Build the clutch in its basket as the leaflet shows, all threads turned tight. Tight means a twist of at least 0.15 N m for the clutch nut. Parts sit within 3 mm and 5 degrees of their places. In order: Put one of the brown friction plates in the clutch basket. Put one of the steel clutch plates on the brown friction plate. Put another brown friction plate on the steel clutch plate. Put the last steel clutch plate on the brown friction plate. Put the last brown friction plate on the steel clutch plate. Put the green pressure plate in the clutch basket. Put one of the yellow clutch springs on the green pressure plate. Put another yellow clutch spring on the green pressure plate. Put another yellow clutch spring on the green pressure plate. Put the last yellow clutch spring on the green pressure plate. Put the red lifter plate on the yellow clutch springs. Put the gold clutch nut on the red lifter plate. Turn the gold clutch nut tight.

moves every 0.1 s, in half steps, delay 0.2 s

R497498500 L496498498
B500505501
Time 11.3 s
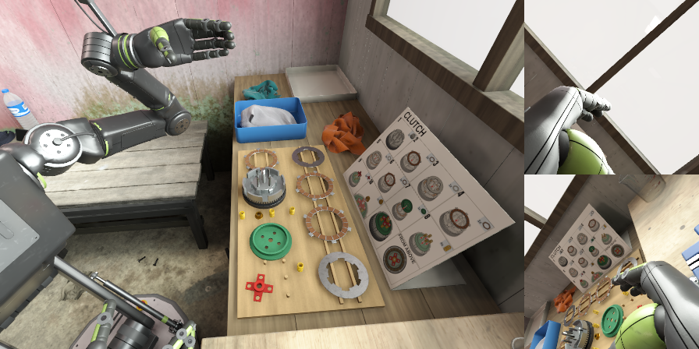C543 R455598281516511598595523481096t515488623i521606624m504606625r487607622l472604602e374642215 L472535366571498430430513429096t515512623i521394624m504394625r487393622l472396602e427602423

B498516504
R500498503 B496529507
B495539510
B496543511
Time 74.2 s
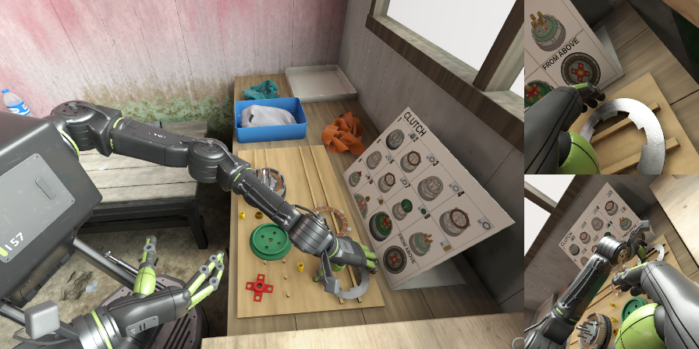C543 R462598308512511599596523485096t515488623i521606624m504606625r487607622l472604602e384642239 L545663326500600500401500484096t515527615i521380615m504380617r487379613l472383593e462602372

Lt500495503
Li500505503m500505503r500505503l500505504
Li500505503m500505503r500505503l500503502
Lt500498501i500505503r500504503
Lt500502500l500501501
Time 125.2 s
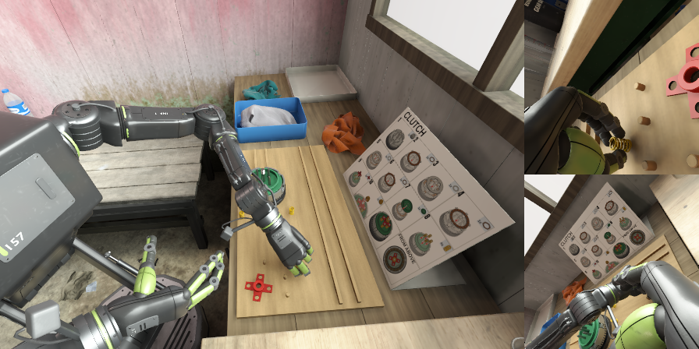C543 R462598308512511599596523485096t515488623i521606624m504606625r487607622l472604602e384642239 L516659332541591507458512590009t515466624i524441626m506442625r490459560l478459554e455604418

L491454520
L482450538t501494498i499505498l501500499
L472456561e472466561
L466462576500502500500
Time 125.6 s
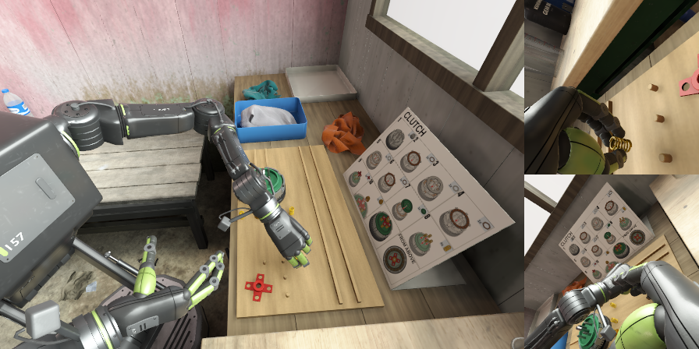C543 R462598308512511599596523485096t515488623i521606624m504606625r487607622l472604602e384642239 L514650336541591507458512590008t515466624i524441626m506443625r490458559l478459554e453600424

L463466581r500499499
L464466583
L464466583
L463466584l500499499
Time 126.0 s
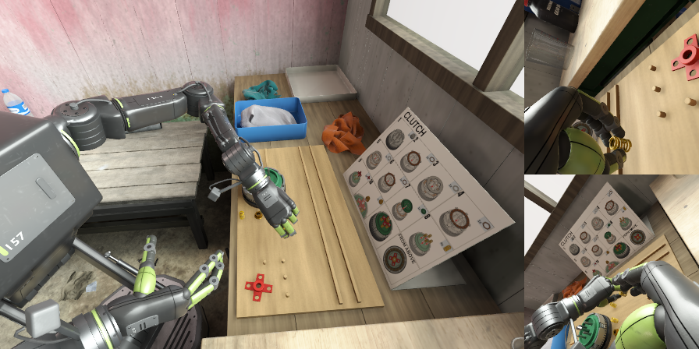C543 R462598309512511599596523485096t515488623i521606624m504606625r487607622l472604602e384642239 L507643354542591506459512591008t515465624i524441625m506443625r490458558l479459553e442593440

L462466583
L463466581500502500500
L464466583
L464468583
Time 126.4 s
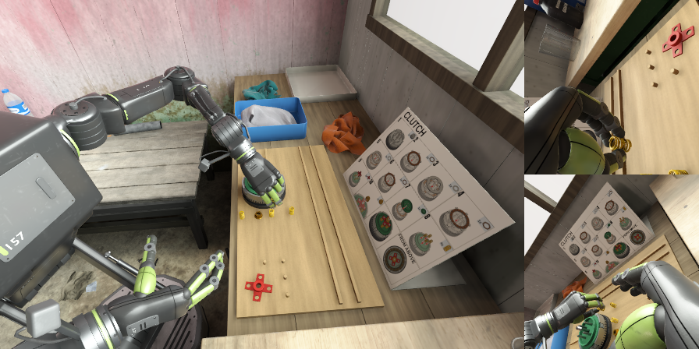C543 R462598309512511599596523485096t515488623i521606624m504606625r487607622l472604602e384642239 L499636373542591506460513591008t515465624i524441625m506443625r490458558l479458552e426587453

L463470579501500502500
L467480573
L471496562
L480512542
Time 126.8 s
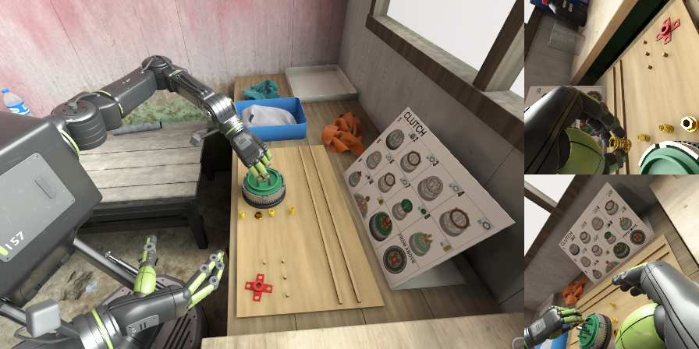C543 R462598309512511599596523485096t515488623i521606624m504606625r487607622l472604602e384642239 L491630391542591506460512591008t515465624i524441625m506443625r490458558l479458552e408582461

L491526520
L497524505501502502500
hold
L499500498500500500500
